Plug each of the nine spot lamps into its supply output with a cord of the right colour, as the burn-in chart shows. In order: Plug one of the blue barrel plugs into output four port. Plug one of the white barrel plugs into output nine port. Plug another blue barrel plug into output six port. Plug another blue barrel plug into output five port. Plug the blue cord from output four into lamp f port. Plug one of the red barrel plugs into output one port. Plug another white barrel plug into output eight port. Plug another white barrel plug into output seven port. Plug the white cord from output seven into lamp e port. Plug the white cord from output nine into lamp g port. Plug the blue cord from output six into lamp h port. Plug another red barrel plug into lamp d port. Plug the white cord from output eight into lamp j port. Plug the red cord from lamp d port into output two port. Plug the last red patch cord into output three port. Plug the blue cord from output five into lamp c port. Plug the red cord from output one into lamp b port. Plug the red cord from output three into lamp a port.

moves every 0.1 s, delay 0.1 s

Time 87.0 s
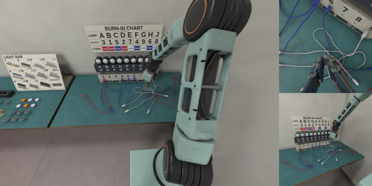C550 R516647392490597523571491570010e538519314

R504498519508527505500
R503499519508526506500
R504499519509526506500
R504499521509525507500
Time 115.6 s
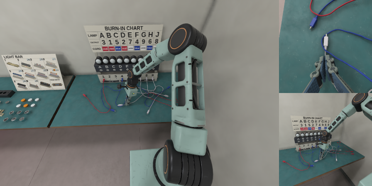C550 R479671368475596489462500593001e541541334

R510498501500507502500
R512498502499508503500
R514499502499509503500
R516499501499508503500
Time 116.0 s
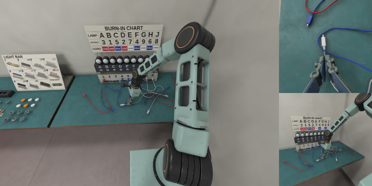C550 R484671368471595492474500597001e547539333

R516499501499508503500
R517499501499508504500
R517500501499507504500
R517500499499507503500
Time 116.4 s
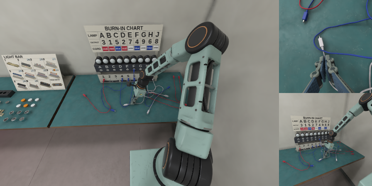C550 R492670369465593495485500599001e556539330

R516500498500508503500
R516499497500509503500
R516500497500508503500
R515500496500508503500
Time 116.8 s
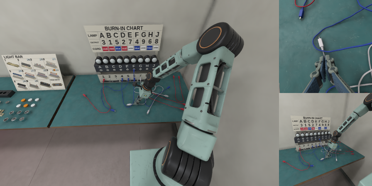C550 R499670368460592499497500600001e564539327

R513500496500507503500
R512500496500506503500
R511500497499506502500
R509500498499505502500
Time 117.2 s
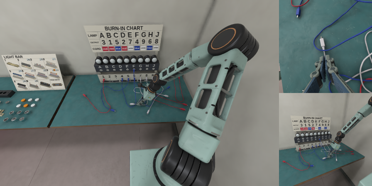C550 R503670366457590503506500600001e569539324

R508500498500504502500
R507500497500504501500
R505500498500503501500
R503500499
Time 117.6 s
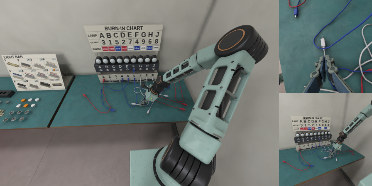C550 R507670365455589506513500599001e574539321

hold
hold
hold
hold
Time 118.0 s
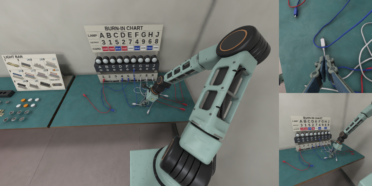C550 R507670365455589506513500599001e575539321

hold
hold
R500500501500504500500
R500500502500508500500
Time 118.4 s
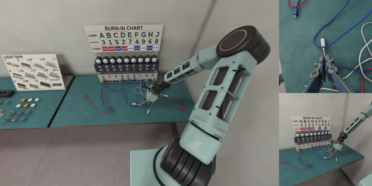C550 R507670365455589507515500599001e574538321

R500500503500511499500
R500500504500512499500
R500500504500514499500
R500500503500514499500
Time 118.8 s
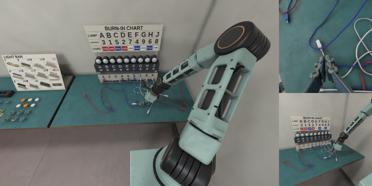C550 R507670366458590515533500594001e570535321

R500500504500514500500
R501500503500515501500
R504499501500514501500
R507498498501511500500
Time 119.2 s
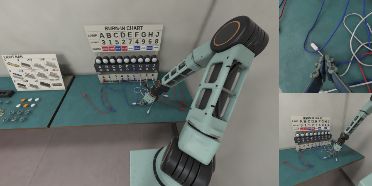C550 R508670368461589522551501586001e567533320

R510498495500506500500
R512498493500503500500
R511498492500500500500
R509498492
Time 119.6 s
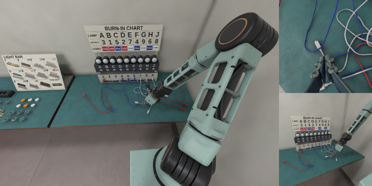C550 R512669365463589526558500582001e569531317

R508499492500498500500
R508500492500497500500
R507500494
R505500495499499500500
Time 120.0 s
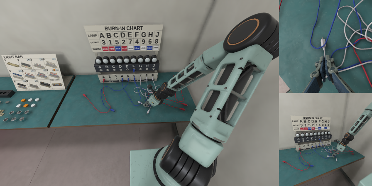C550 R516669362462589525555500583001e573530314

R502500497499499500500
hold
hold
hold
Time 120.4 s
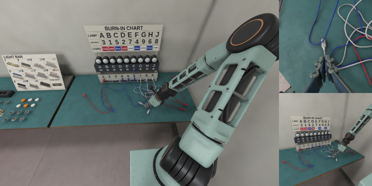C550 R516669361462589524554501584001e574530314

R505499497
R510498494
R515498491501499501500
R516497491500497500500
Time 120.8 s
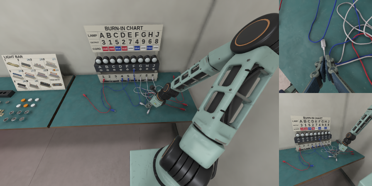C550 R520668359462589524554500584001e578530310

R512495493500491500500
R505494497499485499500
R501494500499482499500
R498494502499482499500
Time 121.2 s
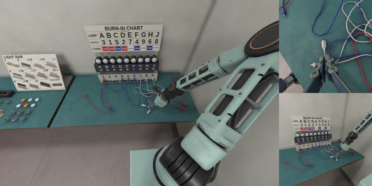C550 R523666357459590518540500591001e582530307

R498494502500482499500
R498494502500481500500e504506503
R497494502500481501500
R496494503500482502500
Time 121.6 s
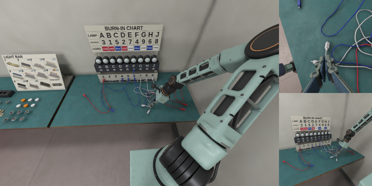C550 R522663358456590504510501600001e584533308

R495497503500482501500
R493500504500482500500
R490503505500482500500
R489504505500482500500
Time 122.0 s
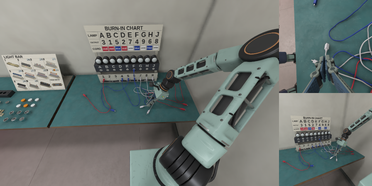C550 R519663359456589491482501598001e585539313

R489505505500482500500
R489505505500482500500
R490504505500483500500
R490504504500483501500
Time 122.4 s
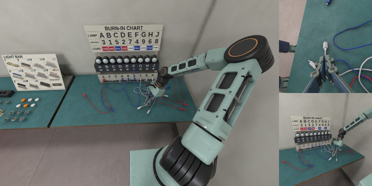C550 R515665361460589479456501590001e582546321

R490506504500485502500
R491507504499487502500
R493508504499491502500
R494510503499493502500
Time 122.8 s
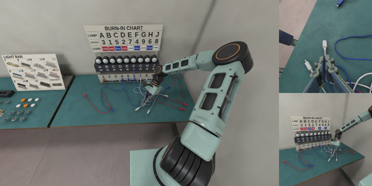C550 R511667363462588471440501580001e579553328

R495509502499496502500
R496507501499497501500
R498504501
hold
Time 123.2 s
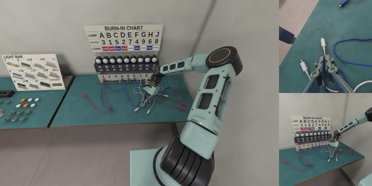C550 R509671364462587467436501577001e578558331

hold
R500500500500500500528
hold
hold
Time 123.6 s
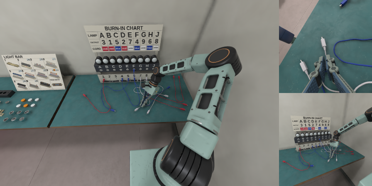C550 R509671364462587467436501577014e578558331

hold
hold
hold
R500499500
R496494497
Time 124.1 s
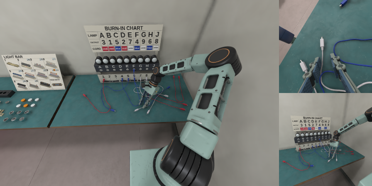C550 R509670364462587467436501577029e578558331

R491487493
R486484488
R484486486
R485491487
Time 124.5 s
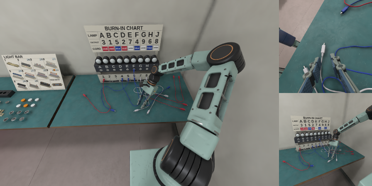C550 R504665359462587468436501577029e576552329

R487495489
R492497494
hold
hold
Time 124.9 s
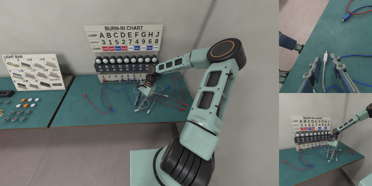C550 R500663357462587468436501577029e575550329

hold
R500501499500501501500
R500503499500503500500
R499504498500505500500
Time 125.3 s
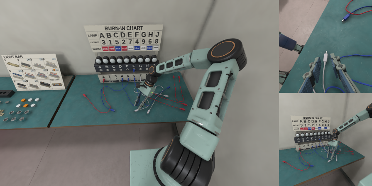C550 R500664356461587468437501578029e576550328

R498504498500507500500
R499504497501509500500
R499504496501510499500
R499504496500511499500
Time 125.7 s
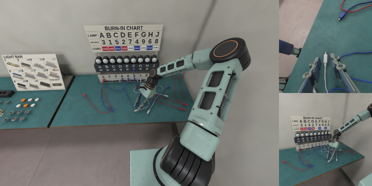C550 R499666355458587474448500585029e576548327

R499504497500511500500
R499504497500510501500
R499504497500509501500
R499505498500508500500
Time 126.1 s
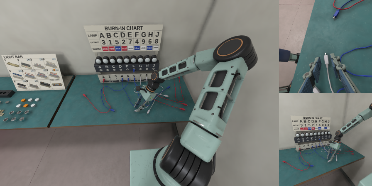C550 R499668354454587481461500592029e578546325

R499505499499505500500
R499505499
R500505499
R500504500
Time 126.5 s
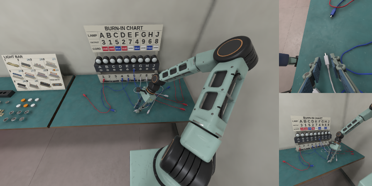C550 R499670353453586482465501594029e578547325

R500504501
R500504500
R500503500
R500503500
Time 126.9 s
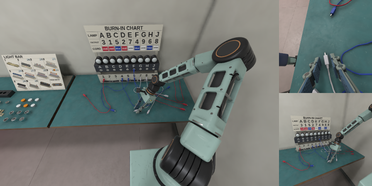C550 R499671353453587482465501594029e578548326

R500503500
R500500500
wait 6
R500499500500500500480
hold
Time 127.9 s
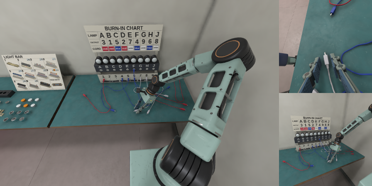C550 R499671353453587482465501594029e578548326

hold
hold
hold
hold
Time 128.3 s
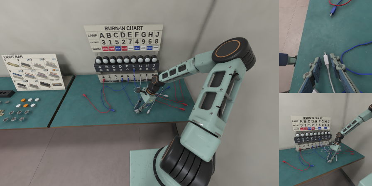C550 R499671353453587482465501594020e578548326

hold
hold
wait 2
R500491500
R500481501500501500494
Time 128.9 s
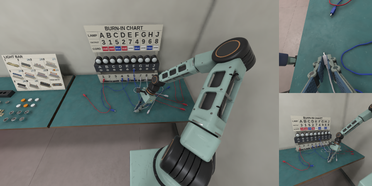C550 R499671353453587482465501594011e578547325

R498471505500505498494
R496467510499510496494
R493470518499517493500
R491477524498523491500
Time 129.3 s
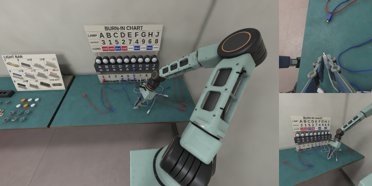C550 R498658356455588487476502597011e572535319

R489482527499526491500
R489485528500526492500
R490485528500527493500
R490484528501528494500
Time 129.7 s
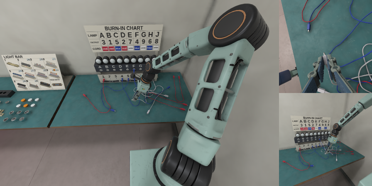C550 R493650368464593501515505599010e555524317

R490484528502528495500
R489485528503528495500
R489486527503527496500
R489486528504528498500
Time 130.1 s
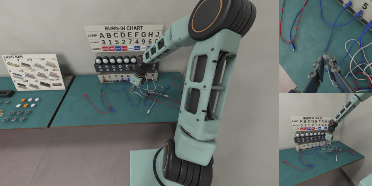C550 R489645379473595514550501587010e542519314

R490487528505529499500
R490488528506528500500
R489487529507527501500
R490488528507528502500
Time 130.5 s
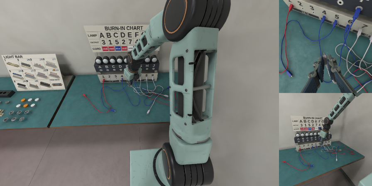C550 R484638393485594531584496554010e522516310

R490489527507527503500
R490490527507525504500
R492493528507521504500
R493497530507518503500
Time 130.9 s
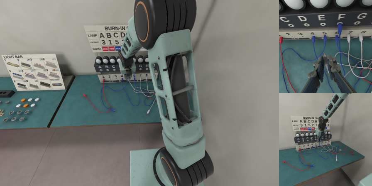C550 R479633404494590544598497519010e508519308

R495502530505512502500
R496506527503506501500
R499507522
R500506516501501501500
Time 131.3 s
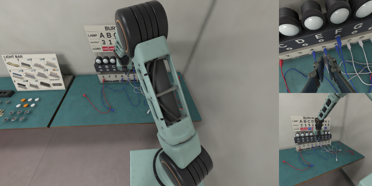C550 R477634416499587549600499503010e502526314

R500504508
hold
hold
hold
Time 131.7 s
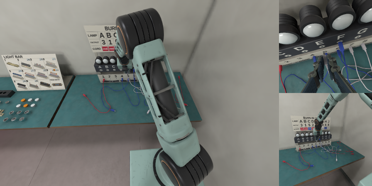C550 R477635420499587550600500503010e502527315

R500500500
R499499502
R499498504500499500500
R499498505
R499498506
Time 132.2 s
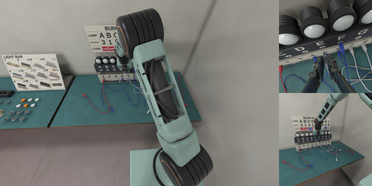C550 R477635421498587550600500504010e502527316

R499499506
R500499505
R500499505
R500500505
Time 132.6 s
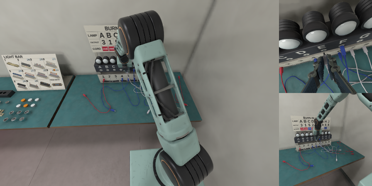C550 R477634423498587550600500504010e502529317

R500500505
R500500505
R499499505
R499499506
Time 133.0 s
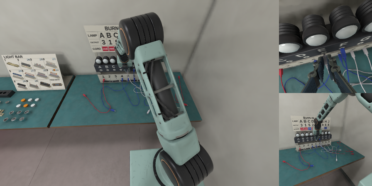C550 R477634425498587550600500504010e503530319

R499500506
R499500507
R499500508
R499500509
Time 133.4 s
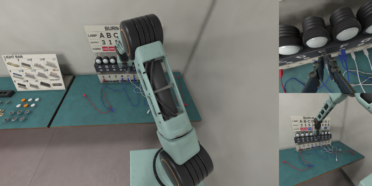C550 R477634426499587549600500504010e503531320

R499500510
R499500511
R499500510
R499500510
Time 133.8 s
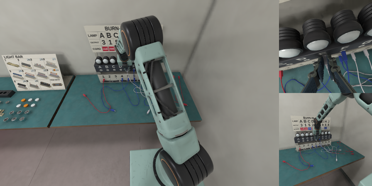C550 R477634427499587549600500504010e503532321

R499500512
R500502502500500500500
R500501502501500500500
hold
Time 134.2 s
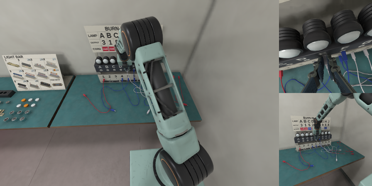C550 R477634427499588548600500503010e503531321

R500501502
hold
hold
R500500501502499501500
R500500499
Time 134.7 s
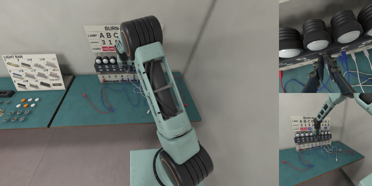C550 R477634427498587549600500504010e503531320

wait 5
R499499498
hold
hold
R500499500
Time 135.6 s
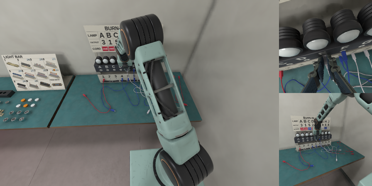C550 R477634427498586550600500504010e503530319

hold
hold
hold
R500500499500500500519
hold
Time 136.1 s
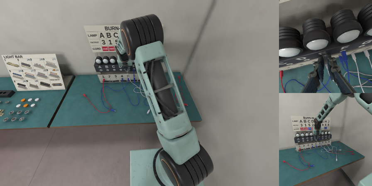C550 R477634427498587550600500504012e503531320

hold
hold
hold
hold
R500497498
